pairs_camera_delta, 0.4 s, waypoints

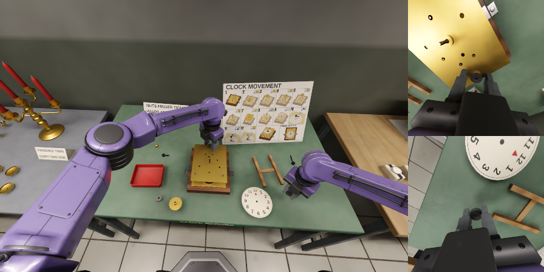R 337 221 657, 0 64 77, -65 -59 49, 23. L 30 40 747, 0 64 77, -66 -57 48, 37. Base. Head 0 50. Camera 696, 0 -64 -77

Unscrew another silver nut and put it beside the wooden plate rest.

R: position x=+24 y=+26 z=+24 rotation rx=-0.2 ry=+9.1 rz=+10.6 grip=-23 | L: position x=-1 y=+2 z=+4 rotation rx=-0.1 ry=+0.1 rz=+0.4 | base forward=+0 left=+0 turn_left=+0.0
